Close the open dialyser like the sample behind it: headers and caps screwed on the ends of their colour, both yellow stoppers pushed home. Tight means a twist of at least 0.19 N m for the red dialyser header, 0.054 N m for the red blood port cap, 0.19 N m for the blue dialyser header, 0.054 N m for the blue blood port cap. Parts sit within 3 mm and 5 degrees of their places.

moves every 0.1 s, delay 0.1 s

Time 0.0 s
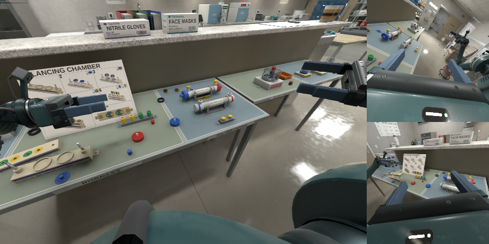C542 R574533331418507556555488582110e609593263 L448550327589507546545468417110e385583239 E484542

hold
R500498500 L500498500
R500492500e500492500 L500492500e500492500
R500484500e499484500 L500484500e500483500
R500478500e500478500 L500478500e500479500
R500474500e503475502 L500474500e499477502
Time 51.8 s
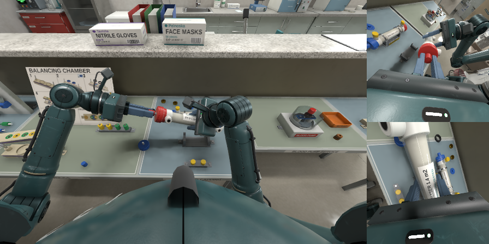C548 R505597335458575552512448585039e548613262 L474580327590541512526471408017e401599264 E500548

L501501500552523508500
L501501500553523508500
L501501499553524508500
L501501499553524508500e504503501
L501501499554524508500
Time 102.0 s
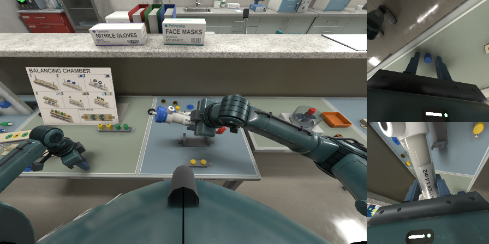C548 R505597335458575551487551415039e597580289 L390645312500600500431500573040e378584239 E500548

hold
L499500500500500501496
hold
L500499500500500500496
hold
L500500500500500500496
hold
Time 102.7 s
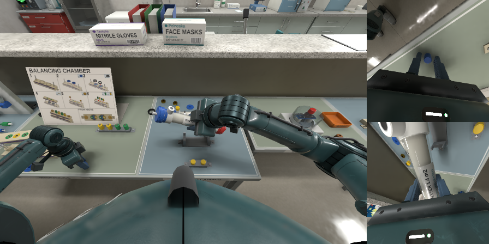C548 R505597335458575551487551415039e597580289 L390645312500600500431500573032e378584239 E500548

L500500500500500500496
hold
L500500500500500500496
hold
L500500500500500500496
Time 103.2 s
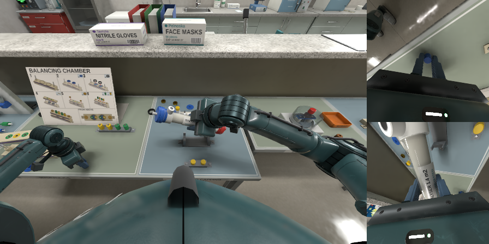C548 R505597335458575551487551415039e597580289 L390645312499600500431500573020e378584239 E500548

hold
L500500500500500500496
hold
L500498500500500500496
L500489500
L501477500500497499500
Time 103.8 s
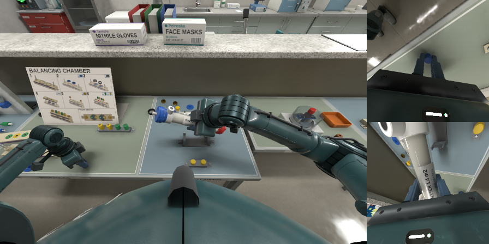C548 R505597335458575551487551415039e597580289 L390645312500600500431500573017e378584239 E500548

L508464500500487495500
L517454502500475489500
L527452504498463484500
L537455506495455481500e501501509
L542461506491453479500e498495510
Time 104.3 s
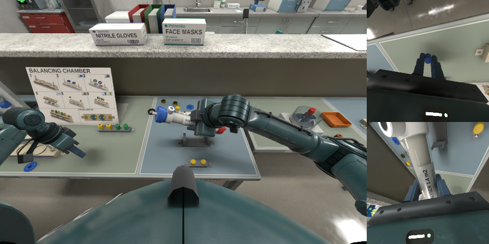C548 R505597335458575551487551415039e597580289 L400622314517599503408515535017e377582240 E500548

L543464507488452477500e498496509
L543467507484452476500e501501509
L542468507481454476500
L541468507477455476500
L540467507474457475500
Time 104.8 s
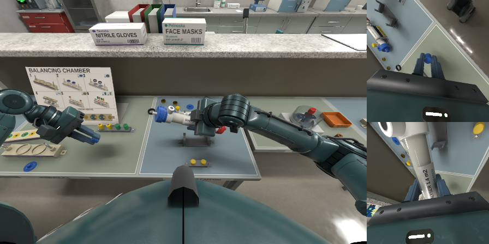C548 R505597335458575551487551415039e597580289 L423603318551586507431546445017e378582245 E500548

L540466507471460475500
L540466506468463475500
L543464507465466475500
L545463507464469475500
L547465508466475477500
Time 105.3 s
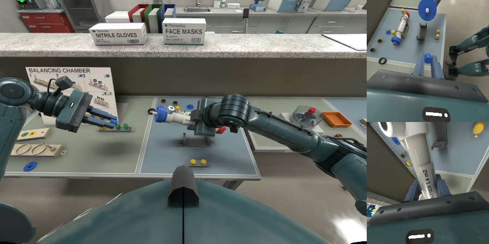C548 R505597335458575551487551415039e597580289 L446584322579560511506510401017e384588253 E500548

L545472507470481480500
L536487506480488487500
L526500504490494494500
L514503502496497498500
L504502500499499499500
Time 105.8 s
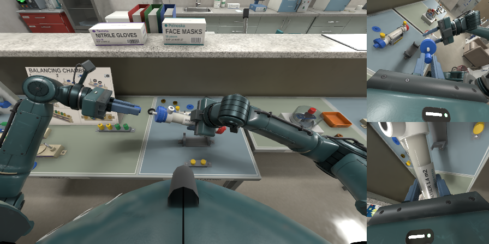C548 R505597335458575551487551415039e597580289 L466575325589544513529467410017e392593261 E500548

hold
L499500500
L501500500
L507503501497499500500
L513506502494497499500
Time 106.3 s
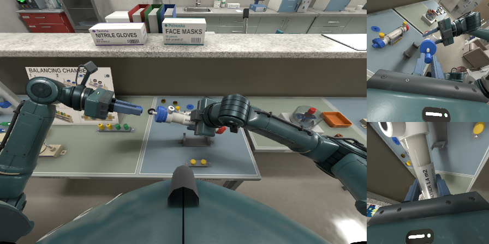C548 R505597335458575551487551415039e597580289 L466575325589543513529467410017e392593261 E500548

L516508503e510506504
L515507502498499500500e510506504
L511505501
L507503501
L506503501
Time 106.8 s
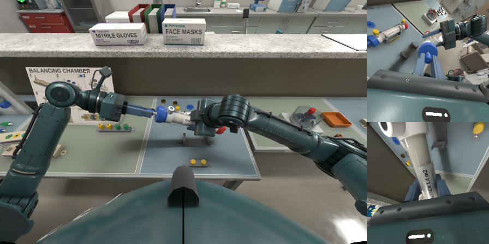C548 R505597335458575551487551415039e597580289 L474579327589543513531461413017e396596263 E500548

L506503501
hold
hold
hold
L501501500522510503500
L501501500544520507500
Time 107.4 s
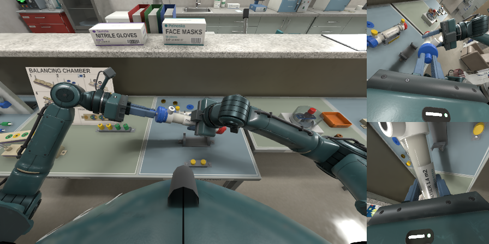C548 R505597335458575551487551415039e598580289 L475580327589543513531461413017e397596264 E500548

L501500500551524508500
L501500500552525508500
L501500500553525508500
L501501499553525508500e506505499
L501501499553525508500
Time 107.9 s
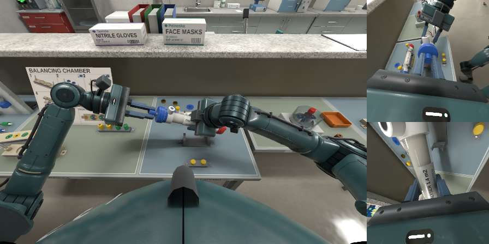C548 R505597335458575551488551415039e598580289 L475580327589544513489549414017e398597264 E500548

L501501499550524508500
L500500500538519506500
L500500500524512504500
L501501500518509503500
L501501499517508503500
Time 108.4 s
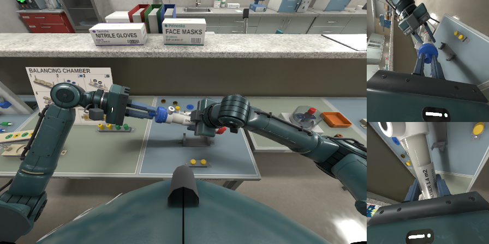C548 R505597335458575551488551415039e597580289 L475580327589543513459589482017e400598264 E500548

L501501499517508503500
L500501499520510503500
L500501500532516505500
L500501500544521507500
L501500499550524508500e504503501
